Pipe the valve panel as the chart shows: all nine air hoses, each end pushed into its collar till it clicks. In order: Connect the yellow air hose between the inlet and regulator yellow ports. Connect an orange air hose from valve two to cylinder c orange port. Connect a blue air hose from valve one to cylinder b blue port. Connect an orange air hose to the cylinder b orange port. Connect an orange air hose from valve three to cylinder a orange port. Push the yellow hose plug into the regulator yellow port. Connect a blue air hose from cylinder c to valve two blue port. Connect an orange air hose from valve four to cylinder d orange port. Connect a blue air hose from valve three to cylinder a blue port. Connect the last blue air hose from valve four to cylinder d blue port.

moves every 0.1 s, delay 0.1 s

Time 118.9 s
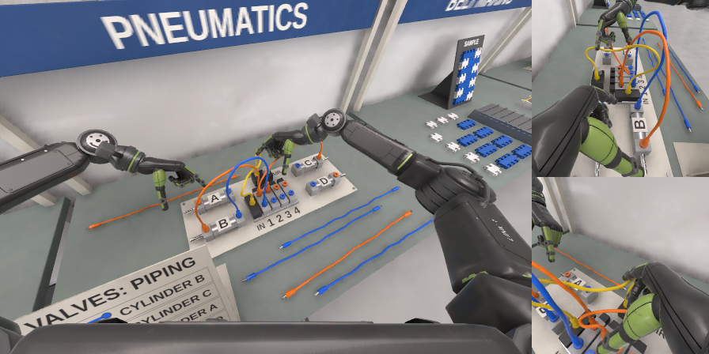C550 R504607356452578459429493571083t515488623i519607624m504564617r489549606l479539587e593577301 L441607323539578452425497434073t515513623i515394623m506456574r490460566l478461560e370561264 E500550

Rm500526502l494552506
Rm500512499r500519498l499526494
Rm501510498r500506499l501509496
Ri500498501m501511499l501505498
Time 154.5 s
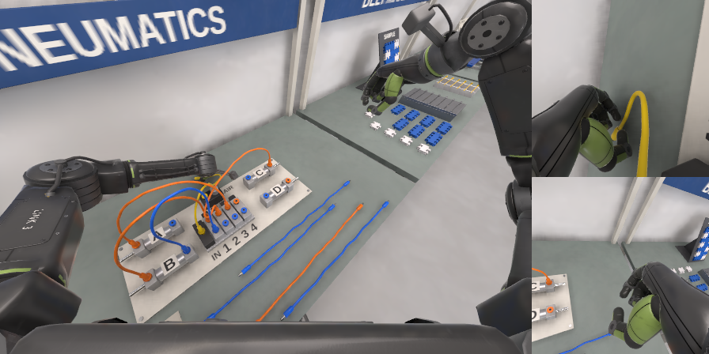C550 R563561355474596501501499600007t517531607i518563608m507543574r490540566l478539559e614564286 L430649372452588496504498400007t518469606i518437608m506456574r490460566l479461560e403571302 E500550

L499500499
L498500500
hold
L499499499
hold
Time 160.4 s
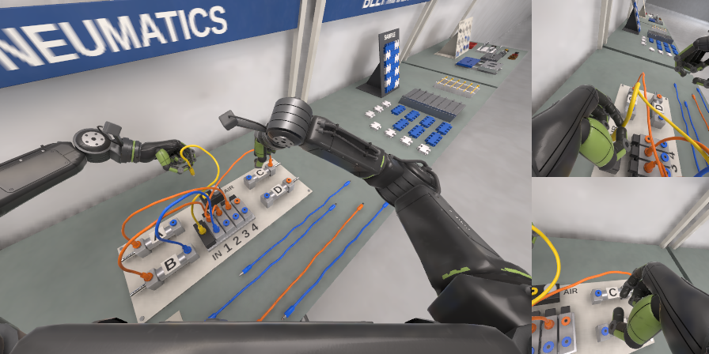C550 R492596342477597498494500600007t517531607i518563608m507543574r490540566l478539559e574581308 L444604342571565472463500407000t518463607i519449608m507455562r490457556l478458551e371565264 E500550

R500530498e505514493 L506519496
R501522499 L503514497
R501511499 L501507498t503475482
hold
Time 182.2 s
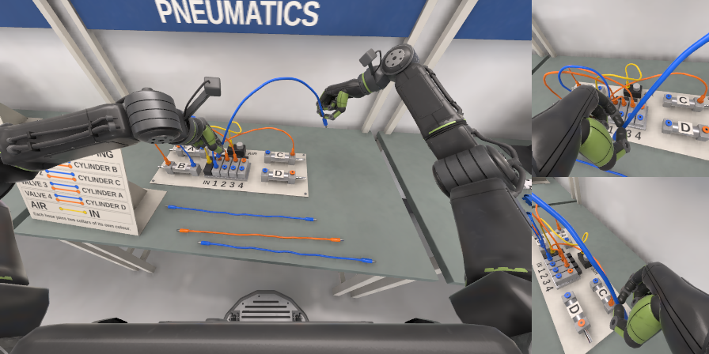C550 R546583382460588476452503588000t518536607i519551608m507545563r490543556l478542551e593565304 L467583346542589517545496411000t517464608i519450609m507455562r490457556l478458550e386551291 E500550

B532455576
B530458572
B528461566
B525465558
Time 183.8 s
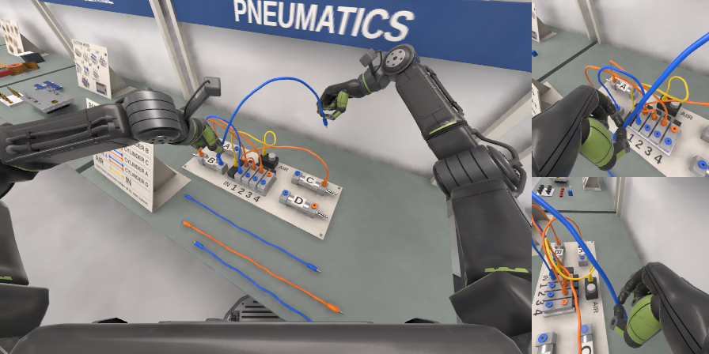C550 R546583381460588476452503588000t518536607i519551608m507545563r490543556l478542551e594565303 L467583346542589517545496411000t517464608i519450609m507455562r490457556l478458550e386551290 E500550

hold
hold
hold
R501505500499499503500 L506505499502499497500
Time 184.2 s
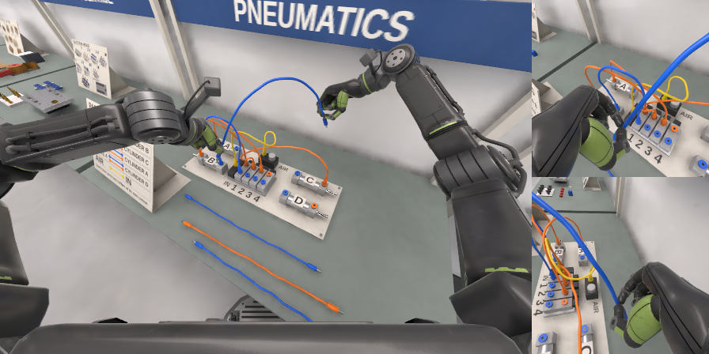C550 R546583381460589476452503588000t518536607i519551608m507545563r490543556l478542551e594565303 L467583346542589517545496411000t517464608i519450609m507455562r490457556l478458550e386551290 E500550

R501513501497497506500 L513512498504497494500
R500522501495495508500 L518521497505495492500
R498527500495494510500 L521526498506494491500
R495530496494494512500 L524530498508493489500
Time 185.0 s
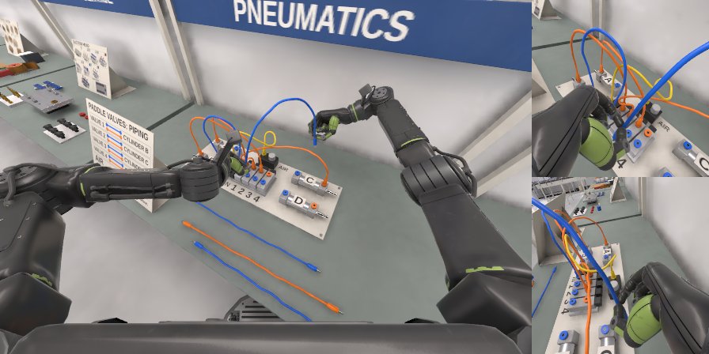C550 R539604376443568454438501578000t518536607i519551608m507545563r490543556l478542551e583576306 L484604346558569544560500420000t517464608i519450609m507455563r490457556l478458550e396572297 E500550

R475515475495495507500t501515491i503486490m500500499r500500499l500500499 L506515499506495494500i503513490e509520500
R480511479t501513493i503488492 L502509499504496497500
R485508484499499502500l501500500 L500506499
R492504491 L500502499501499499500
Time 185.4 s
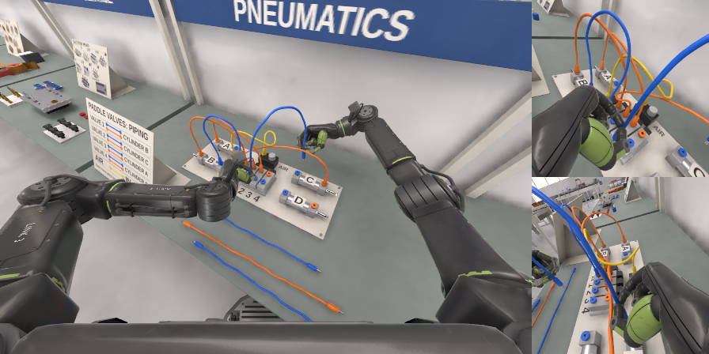C550 R531609368441562448434500575000t518536607i519551608m507545562r490543555l477542550e585584302 L486609346559563551565501424000t517464608i519450609m507455563r490457556l478458550e399578297 E500550

R497501496m499500501
L500499499500500500500
hold
L500499499
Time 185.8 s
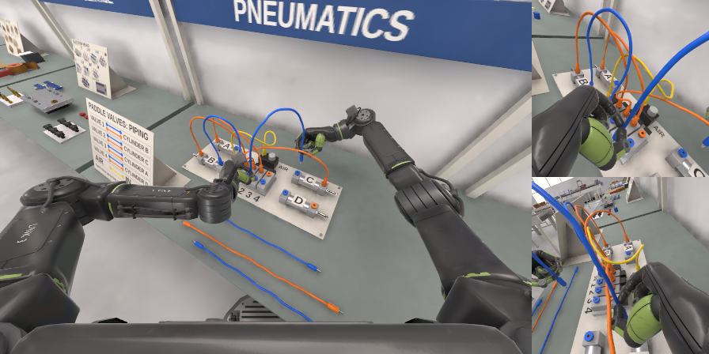C550 R530610367441561448434500575000t518536607i519551608m506545562r490543555l478542550e585586301 L486609346559562551565501424000t517464608i519450609m507455563r490457556l478458550e399579297 E500550

R500500499
R500507500502500500500
R499514500503500501500
R498518500504500502500
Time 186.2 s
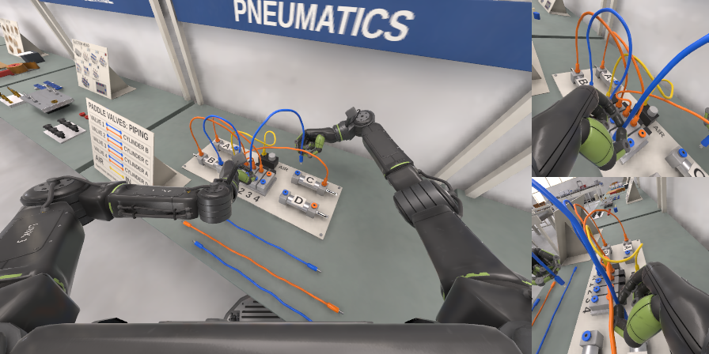C550 R530613368440562449434498575000t518536607i519551608m506545563r490543555l478542550e585588301 L486609347559562551565501424000t517464608i519450609m507455563r490457556l478458550e399579297 E500550

R498518500504500502500
R499519499504500501500
R499517499503500500500
R500511499502500500500
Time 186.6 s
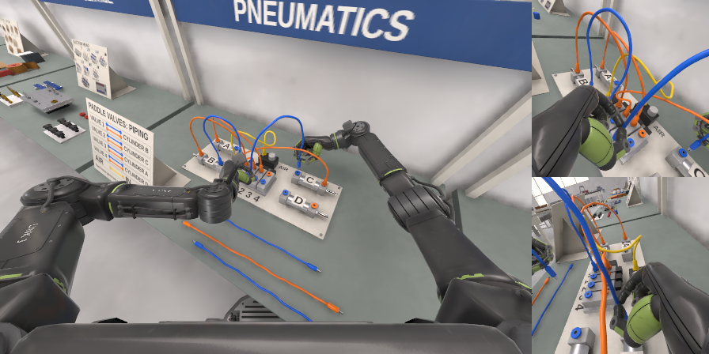C550 R530620368439563452434493575000t518536607i519551608m506545563r490543555l478542550e583590300 L486609346559562551565501424000t517464608i519450609m507455563r490457556l478458550e399579297 E500550

hold
hold
hold
hold
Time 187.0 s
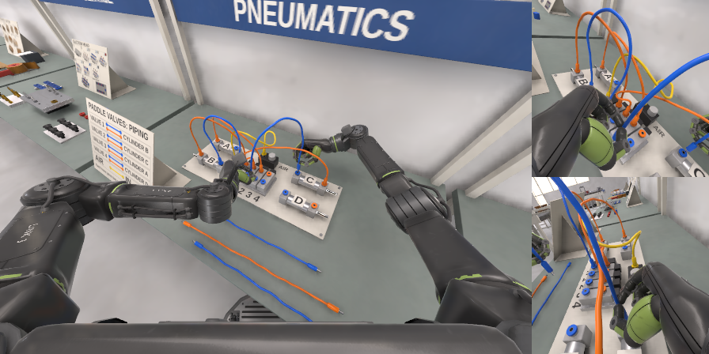C550 R530623368439564453434492575000t518536607i519551608m506545563r490543555l478542550e582591300 L486609346559562551565501424000t517464608i519450609m507455563r490457556l478458550e399579297 E500550

hold
R499497499
hold
hold
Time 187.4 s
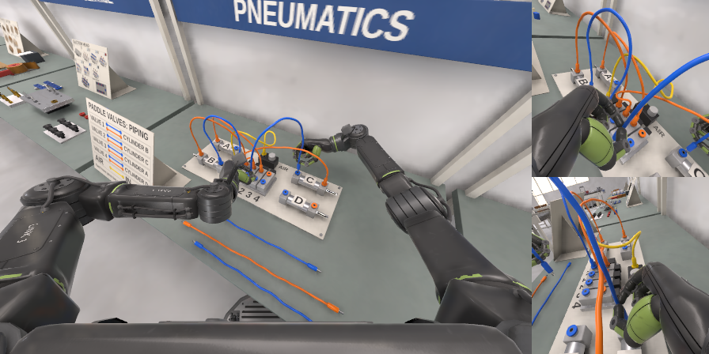C550 R529622368439564453434492575000t518536607i519551608m506545563r490543555l478542550e582591300 L486609347559562551565501424000t517464608i519450609m507455563r490457556l478458550e399579297 E500550

hold
hold
R499501498
R499503497500500501500
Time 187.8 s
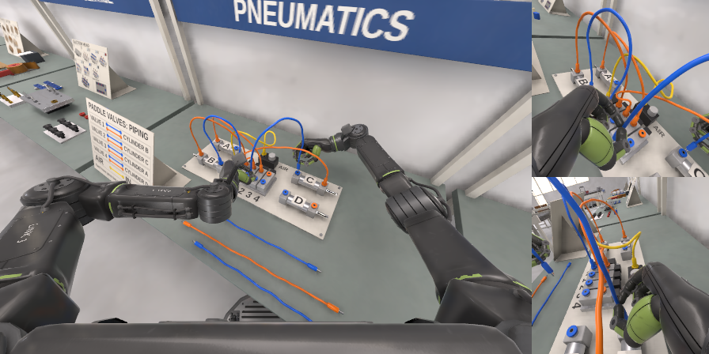C550 R529622368439564453434492575000t518536607i519551608m506545563r490543555l478542550e582591300 L486609347559562551565501424000t517464608i519450609m507455563r490457556l478458550e399579297 E500550

R499504497
R500504498
R500506499
R500507498
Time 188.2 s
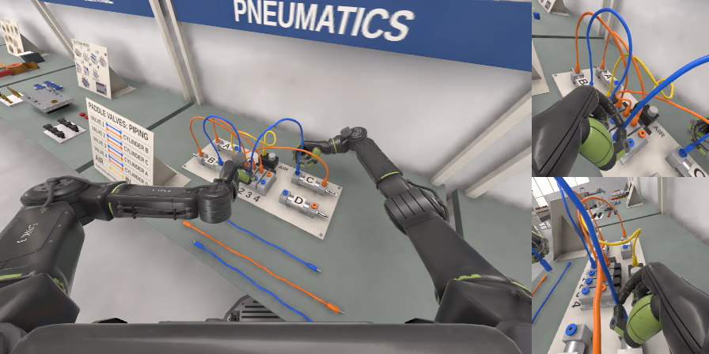C550 R529625368439563453434492575000t518536607i519551608m506545563r490543555l478542550e582592300 L486609347559562551565501424000t517464608i519450609m507455563r490457556l478458550e399579297 E500550

R499505498
Rt501515492i503487491
Rt501517490i503485489
Rt502519488i504483487
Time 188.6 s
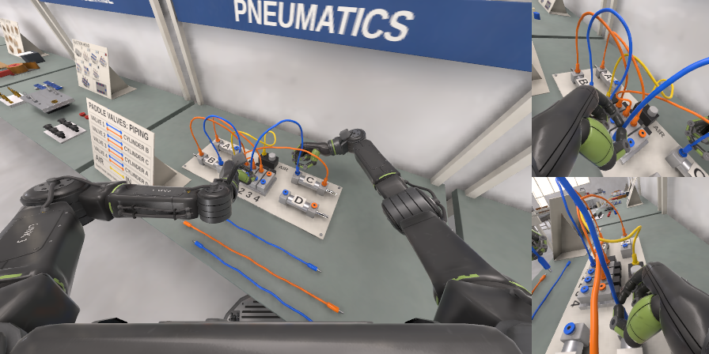C550 R529626368438563453434491575000t518536607i519551608m506545563r490543555l478542550e581592300 L486609347559562551565501424000t517464608i519450609m507455563r490457556l478458550e399579297 E500550

R501502498501501499500t502523485i505480484
R502503498505501495500t503524483i505478481e509499496
R504505498508501491500t503525482
R503507498510501489500
R501508498509501489500
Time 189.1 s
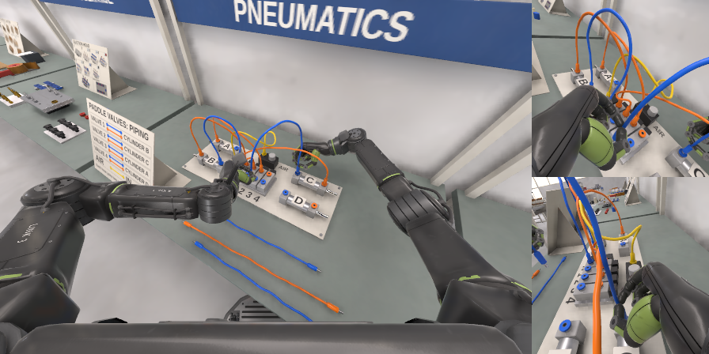C550 R530627369444572459434491575000t518536607i519551608m506545563r490543555l478542550e586593297 L486610347559562551565501424000t517464608i519450609m507455563r490457556l478458550e399579297 E500550

R501510498506501492500
R501512498
R501512498
hold
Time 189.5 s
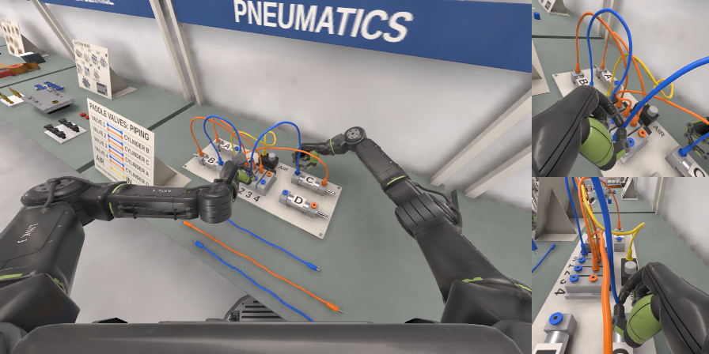C550 R531629370449579466434491575000t519536606i519551607m506545563r490543555l478542550e587593297 L486610347559562551565501424000t517464608i519450609m507455563r490457556l478458550e399579298 E500550

hold
R500500497
R499493497
R499492497
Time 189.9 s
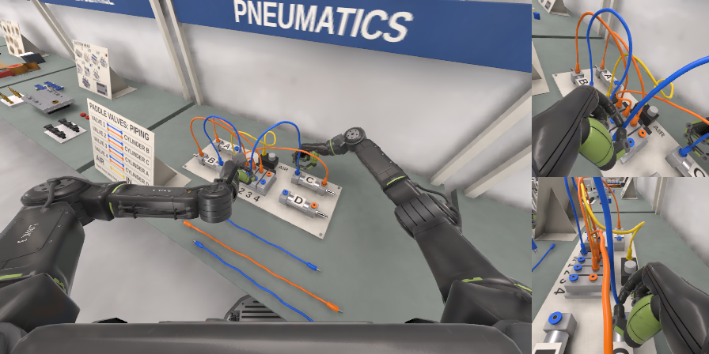C550 R530628369450579465434491575000t518536607i519551608m506545563r490543555l478542550e588593296 L486610347559562551565501424000t517464608i519450609m507455563r490457556l478458550e399579297 E500550

Rt503523484i505479483
Rt503524483i505479482
Rt503525482i506478481
hold
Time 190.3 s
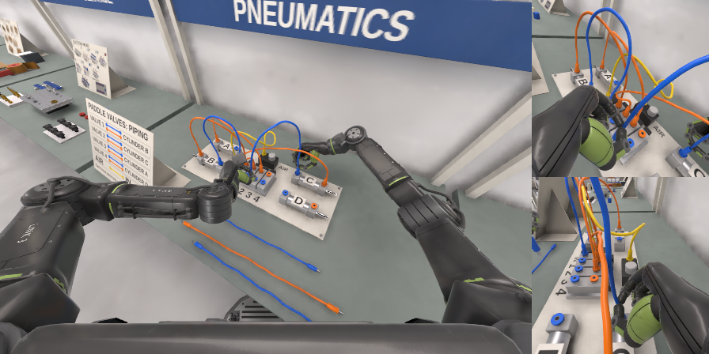C550 R530628368450579465434491575000t518536607i519551608m506545563r490543555l478542550e589593295 L486610346559563551565501424000t517464608i519450609m507455563r490457556l478458550e399579296 E500550

hold
hold
hold
Ri506477480 L496498502500497500500
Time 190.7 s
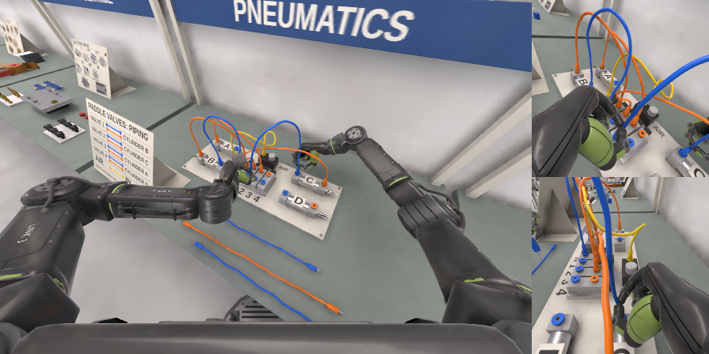C550 R530628368450579465434491575000t518537607i519551608m506545563r490543555l478542550e589593295 L486610346559562551565501424000t517464608i519449609m507455563r490457556l478458550e399579296 E500550

L492498507500494500500
L490498511500491500500e505506501
L488497515500488500500e508512501
L488498519500486500500
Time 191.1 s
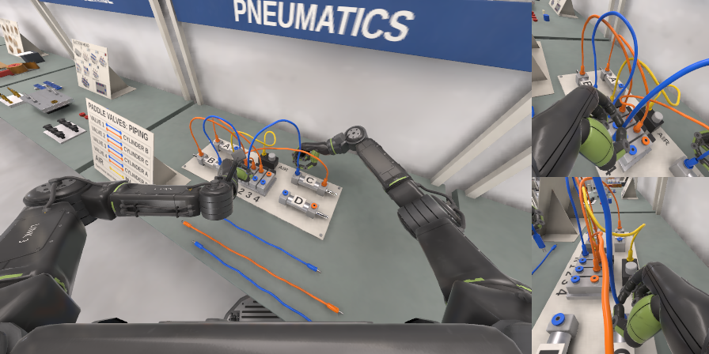C550 R530627368450579465434491575000t518536607i519551608m506545563r490543555l478542550e589593295 L483609350554563557572501431000t517464608i519450609m507455563r490457556l478458550e401582297 E500550

L489499523500485500500
L493499526500486500500
L498500526500488500500
L502500522501492500500e519499510
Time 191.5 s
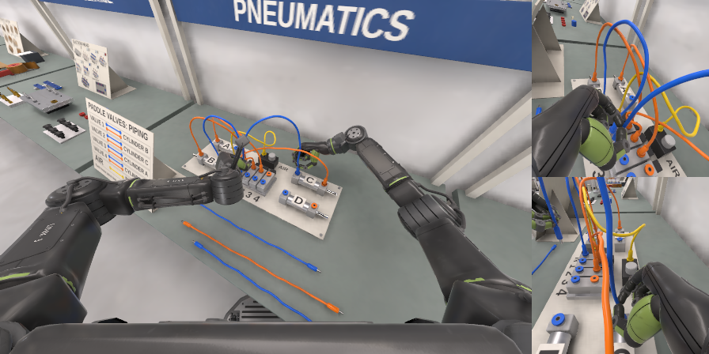C550 R530627368450579465434491575000t518536607i519551608m506545563r490543555l478542550e589593295 L478609361541563566585500447000t517464608i519450609m507455563r490457556l478458550e408584300 E500550

L505500517501495500500
L503499509
hold
hold
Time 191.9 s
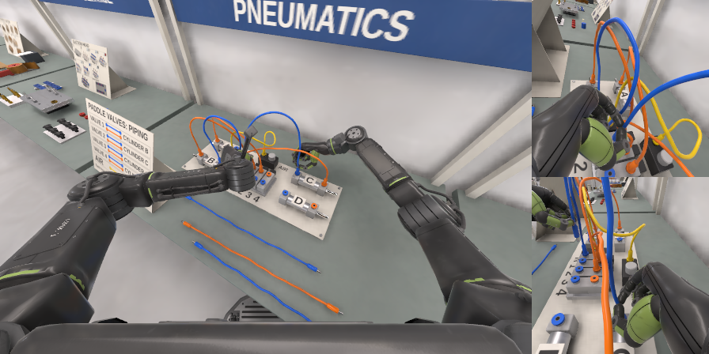C551 R530627368450579465434491575000t518536607i519551608m506545563r490543555l478542550e588593295 L480610368537563569588500453000t517464608i519450609m507455563r490457556l478458550e412583302 E500550

hold
hold
L500499499
L500503499
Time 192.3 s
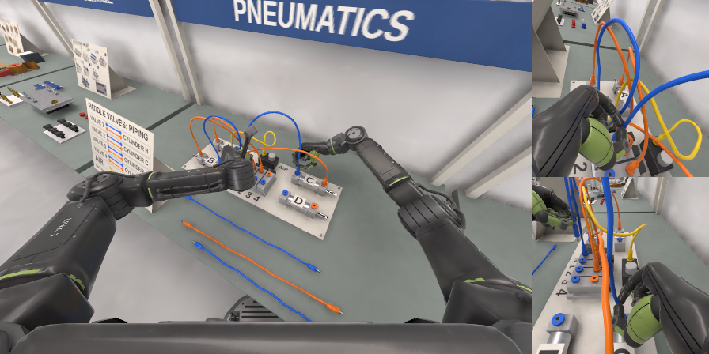C551 R530627368450579465434491575000t518536607i519551608m506545563r490543555l478542550e589593295 L480610368537563569588500453000t517464608i519450609m507455563r490457556l478458550e412583302 E500550

L500511498499500499500
L499517497e502516493
L499519497499500499500e503519492
L499519498499500499500e503518492
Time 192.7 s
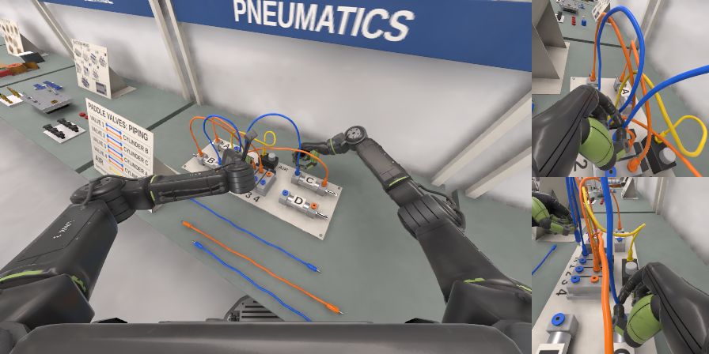C551 R530627368450579465434491575000t518536607i519551608m506545563r490543555l478542550e589593295 L480614368537563568588499453000t517464608i519450609m507455563r490457556l478458550e412587301 E500550

L499518498e504518491
L499514498499500500500e503515492
hold
Rt503526481 L500500499
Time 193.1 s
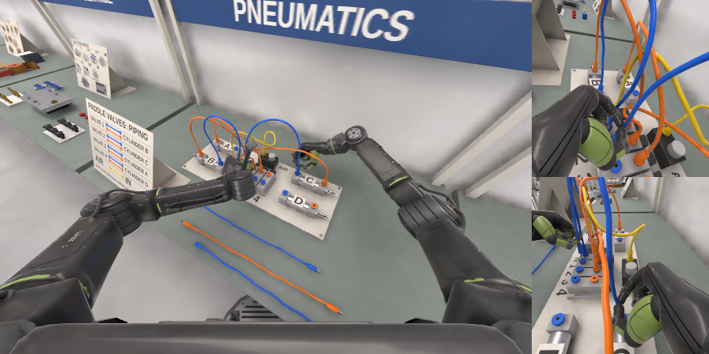C551 R530627368450579465434491575000t518536607i519551608m506545563r490543555l478542550e589593295 L480622367537564567588498453000t517464608i519450609m507455563r490457556l478458550e413594297 E500550

hold
hold
hold
L498501498
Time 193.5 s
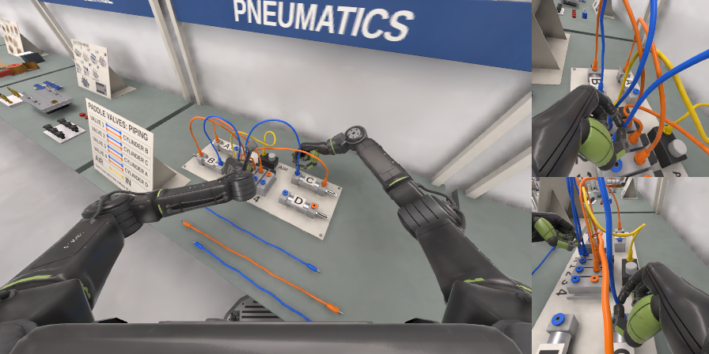C551 R530627368450579465434491575000t518537607i519551609m506545563r490543555l478542550e589593295 L480623367537564567588498453000t517464608i519450609m507455563r490457556l478458550e413594297 E500550

L498502498
L499503498
L499504499
L499506498
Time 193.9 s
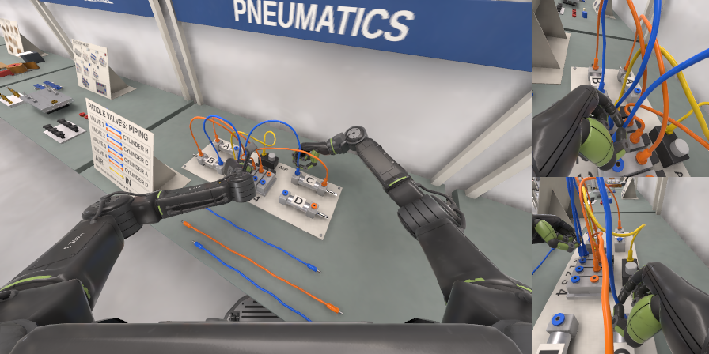C551 R530627368450579465434491575000t518537607i519551609m506545563r490543555l478542550e589593295 L479624367537564567588498453000t517464608i519450609m507455563r490457556l478458550e413595296 E500550

L499507498
hold
Lt502484491i503514490
L500501499t503482489i504516487
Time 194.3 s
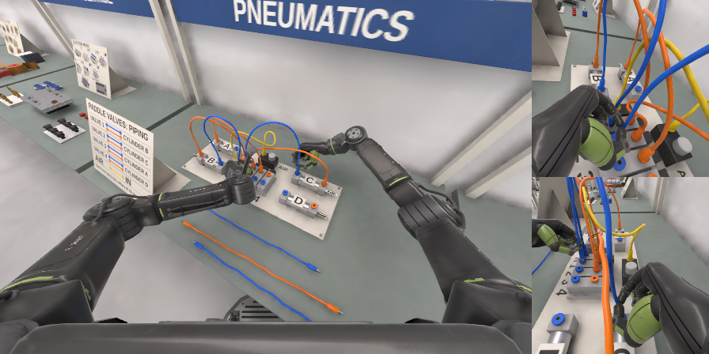C550 R530627368450579465434491575000t518537607i519551609m506545563r490543555l478542550e589593295 L479626367537564567588498453000t517464608i519450609m507455563r490457556l478458550e413596296 E500550

Lt503480487i504518485
Lt503478485i505519483
Lt504476483i506521481
Lt504474481i506523479
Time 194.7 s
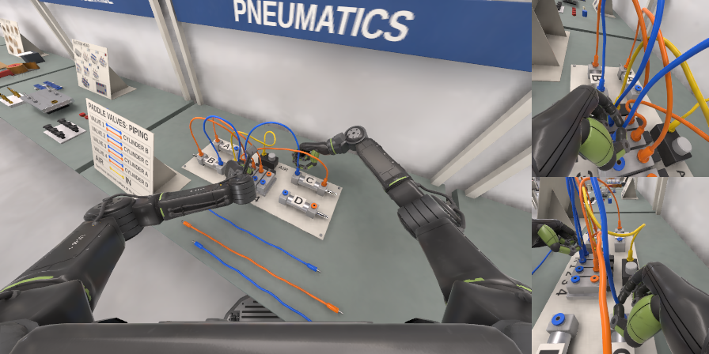C550 R530627368450579465434491575000t518537607i519551609m506545563r490543555l478542550e588593295 L480626368537564567588498453000t517464607i519449609m507455563r490457556l478458550e413596296 E500550

hold
hold
hold
hold
L497503497495500503500
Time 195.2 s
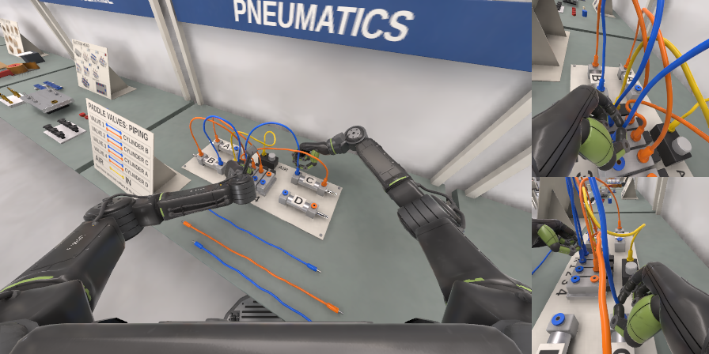C550 R530627368450579465434491575000t518537607i519551609m506545563r490543555l478542550e588593295 L480626368537564567588498453000t517464607i519449609m507455563r490457556l478458550e413596296 E500550

L496505496489500506500
L497507497486500507500
L499508498487500507500
L500510498491501505500
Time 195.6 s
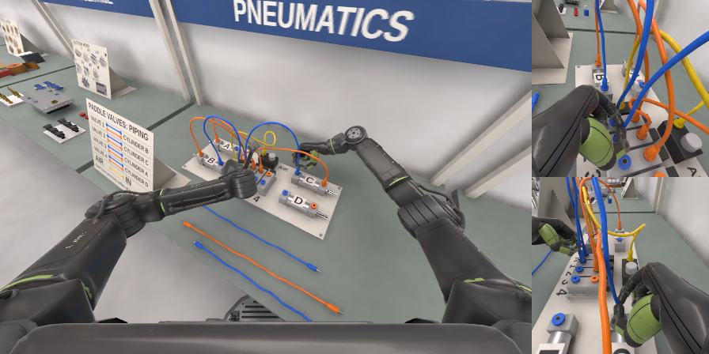C550 R530627368450579465434491575000t518537607i519551609m506545563r490543555l478542550e588593295 L479628367532575557588498453000t517464607i519449609m507455563r490457556l478458550e416594299 E500550

L499512498
L498510498
hold
Ri506477479
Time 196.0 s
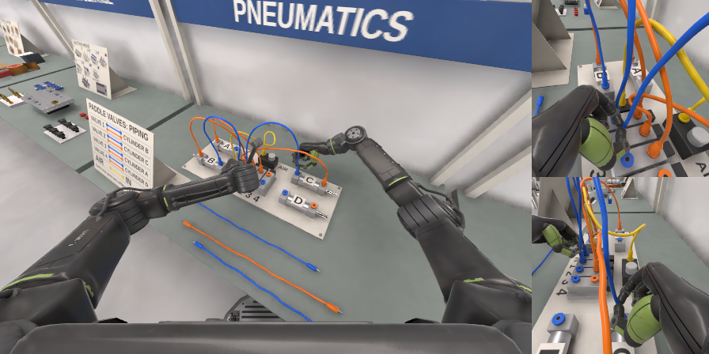C550 R530627368450579465434491575000t518537607i519551609m506545563r490543555l478542550e588593296 L479629367531579553588498453000t517464607i519449608m507455563r490457556l478458550e416594299 E500550

hold
L498507498
L499500498e502496503
L499493499e502493505
L500493500
Lt504476483i505522481
